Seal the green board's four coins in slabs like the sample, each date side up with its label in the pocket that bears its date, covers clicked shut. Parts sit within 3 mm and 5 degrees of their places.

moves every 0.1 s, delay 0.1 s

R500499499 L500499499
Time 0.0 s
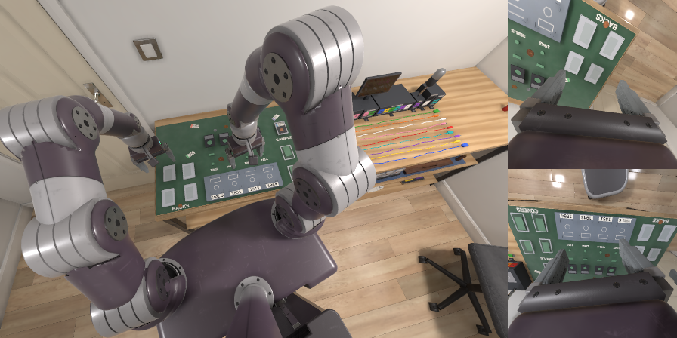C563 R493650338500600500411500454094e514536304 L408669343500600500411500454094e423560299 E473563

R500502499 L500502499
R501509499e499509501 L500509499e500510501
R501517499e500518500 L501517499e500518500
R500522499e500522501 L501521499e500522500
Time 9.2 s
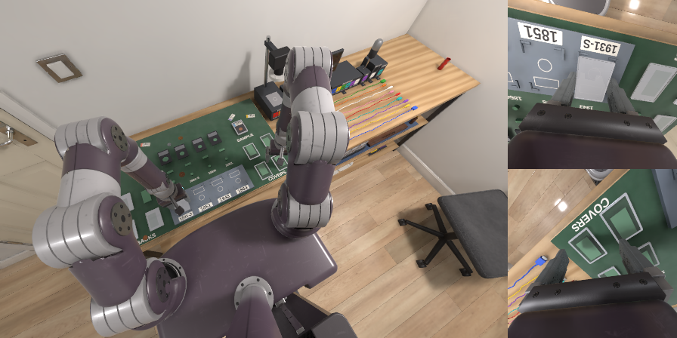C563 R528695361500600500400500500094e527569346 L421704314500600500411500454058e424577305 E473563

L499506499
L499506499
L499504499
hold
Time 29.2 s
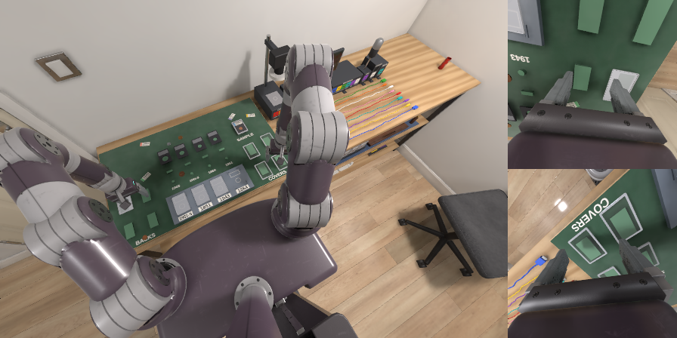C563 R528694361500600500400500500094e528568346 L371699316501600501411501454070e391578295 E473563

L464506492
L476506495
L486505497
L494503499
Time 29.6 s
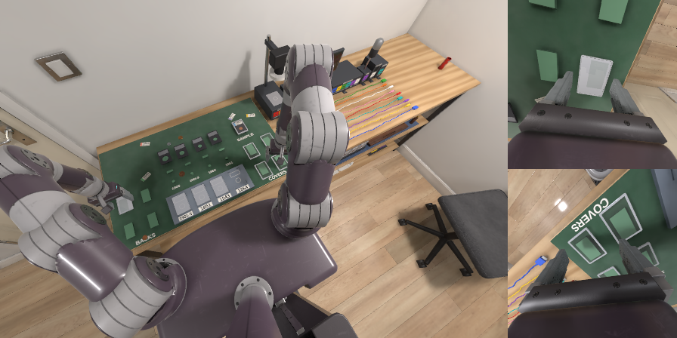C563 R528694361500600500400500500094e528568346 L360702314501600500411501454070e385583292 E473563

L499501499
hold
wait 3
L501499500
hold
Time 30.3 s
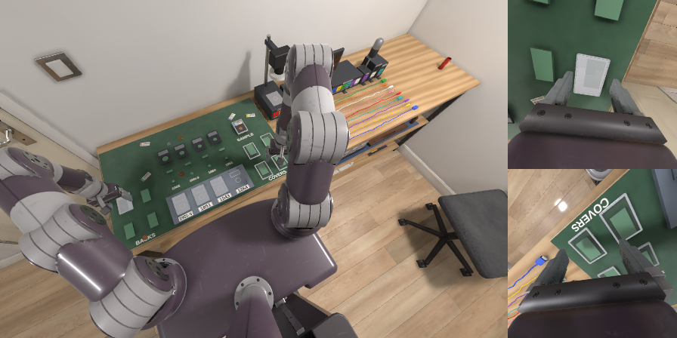C563 R528694361500600500400500500094e528568346 L359702314500600500411500454070e385584292 E473563

hold
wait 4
L502505501
L504510502
L503509501
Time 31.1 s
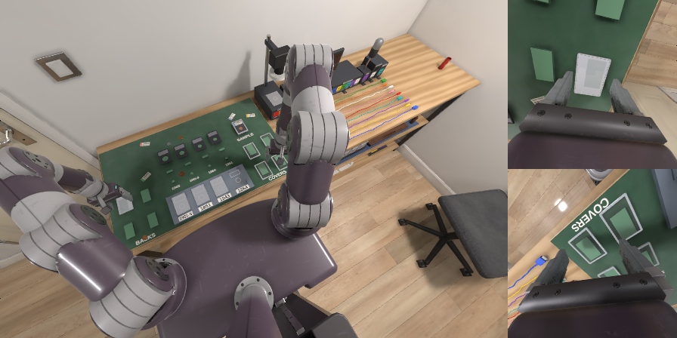C563 R528694361500600500400500500094e528568346 L360704315500600500411500454070e385586293 E473563

L501506499
hold
hold
L500499499500500500486
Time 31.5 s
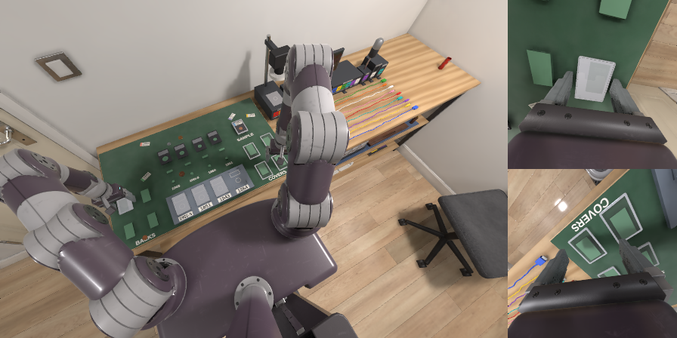C563 R528694361500600500400500500094e528568346 L360707315500600500411500454070e385587293 E473563

hold
hold
hold
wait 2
L501495500
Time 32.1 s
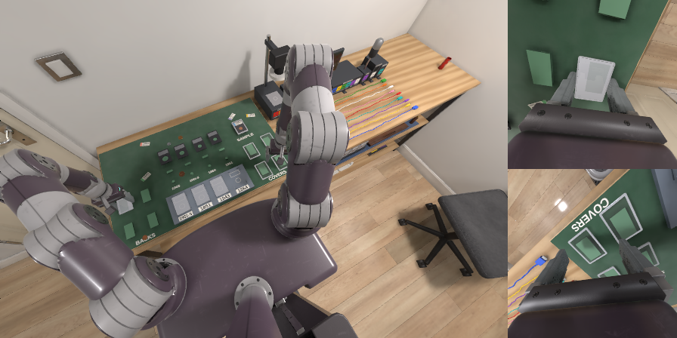C563 R528694361500600500400500500094e528568346 L360707315500600500411500454058e385587293 E473563

L502490500
L510486501
L521485504
L534485508
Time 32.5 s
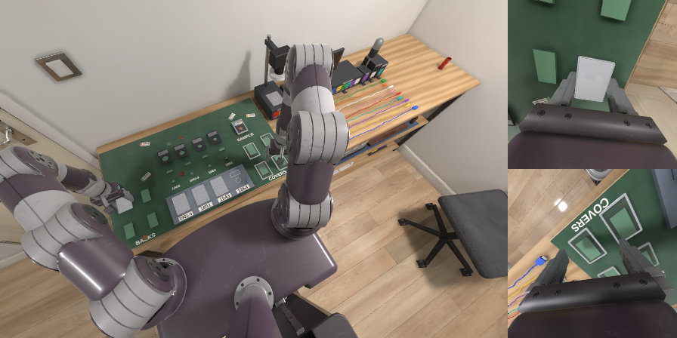C563 R528694361500600500400500500094e528568346 L363702315500600500411500454058e388582294 E473563

L545487511
L554492512
L559497513
L562500514
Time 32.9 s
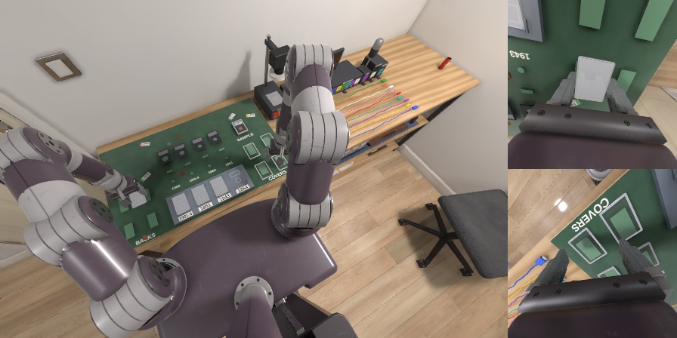C563 R528694361500600500400500500094e528568346 L387698321499600500411499454058e401575301 E473563

L562500514
L561500514
L562500514
L562500515
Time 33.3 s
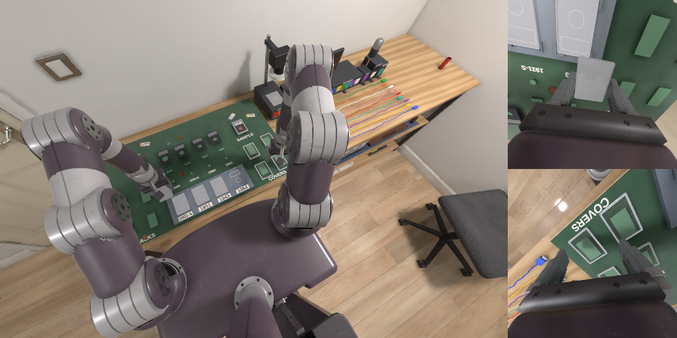C563 R528694361500600500400500500094e527568346 L410698327499600500411499454058e420573310 E473563

L561500514
L562500514
L562500514
L562500513
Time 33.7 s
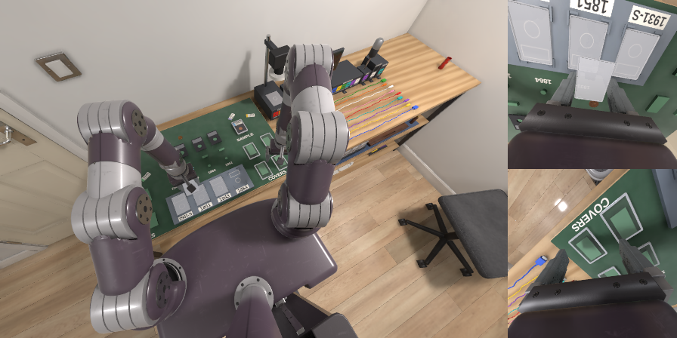C563 R528694361500600500400500500094e527568346 L440698334499600500411499454058e442574314 E473563

L561500514
L561502514
L559505513
L550506511
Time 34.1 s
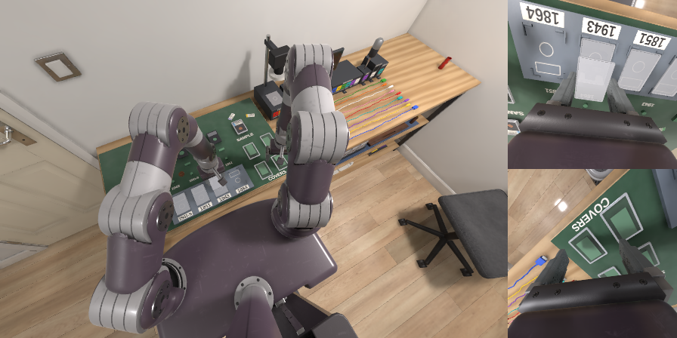C563 R527694361500600500400500500094e527568346 L466699341499600500411499454058e461578313 E473563

L538506508
L525506505
L515506503
L507503502
